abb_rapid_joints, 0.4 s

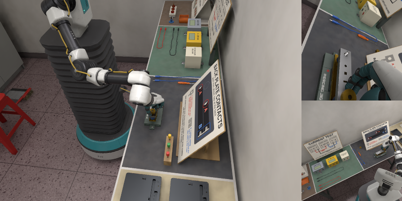R joints 33 39 66 68 -96 -76, 487 -438 92, -1 -1 -100, 40 92 -1, 25, tips 14 27 124, 24 67 125, 6 67 126, -10 40 66, -21 39 59. Torso joints 394. Base. Camera 624 -1134 877, -14 69 -71, 99 15 -5
MoveAbsJ [33.4,38.6,65.6,68.4,-95.6,-76.1], vmax, fine, tool0;
g_MoveTo 24.9;
Set_thumb [14.2,27.0,124.5];
Set_index [23.8,66.8,125.3];
Set_middle [6.5,66.9,125.8];
Set_ring [-9.9,40.5,66.0];
Set_little [-21.0,39.2,59.1];
Set_torso [393.8];
Set_base [0.0,0.0,0.0];

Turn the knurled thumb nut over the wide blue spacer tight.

MoveAbsJ [13.5,43.9,90.1,59.6,-69.7,-26.9], vmax, fine, tool0;
g_MoveTo 6.9;
Set_thumb [15.9,42.2,119.9];
Set_index [23.1,60.9,123.1];
Set_middle [5.5,58.4,121.5];
Set_ring [-9.9,40.5,61.4];
Set_little [-20.2,39.2,54.9];
